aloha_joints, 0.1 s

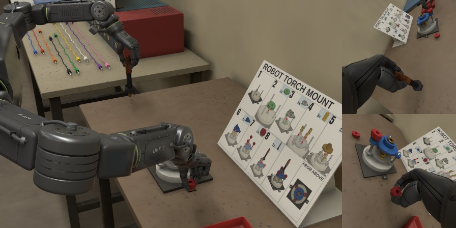R joints 101 62 -120 109 85 -33 6, 513 -221 81, 0 0 -100, 74 67 0, 20, tips 13 22 104, 20 55 105, 5 54 105, -8 35 48, -18 34 43. L joints 103 87 -99 109 104 -58 -21, 463 360 190, 0 0 -100, -76 65 0, 15, tips 12 -24 104, 17 -53 106, 4 -51 106, -10 -45 102, -23 -46 92. Torso joints 704. Base. Camera 260 -1041 715, 22 86 -46, 97 -25 -2
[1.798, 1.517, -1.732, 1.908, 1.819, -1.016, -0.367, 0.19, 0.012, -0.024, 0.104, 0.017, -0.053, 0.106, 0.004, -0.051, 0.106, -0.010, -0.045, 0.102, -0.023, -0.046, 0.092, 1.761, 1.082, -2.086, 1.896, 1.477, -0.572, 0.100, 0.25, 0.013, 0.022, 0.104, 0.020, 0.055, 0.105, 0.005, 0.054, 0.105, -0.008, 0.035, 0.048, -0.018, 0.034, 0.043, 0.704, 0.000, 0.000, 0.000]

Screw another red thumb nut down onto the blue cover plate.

[1.799, 1.519, -1.731, 1.910, 1.820, -1.017, -0.366, 0.00, 0.013, -0.038, 0.100, 0.017, -0.039, 0.102, 0.004, -0.049, 0.104, -0.010, -0.045, 0.102, -0.023, -0.046, 0.092, 1.758, 0.949, -1.987, 1.802, 1.739, -0.654, -0.197, 0.06, 0.015, 0.042, 0.098, 0.018, 0.043, 0.102, 0.005, 0.044, 0.101, -0.009, 0.036, 0.047, -0.018, 0.035, 0.043, 0.704, 0.000, 0.000, 0.000]
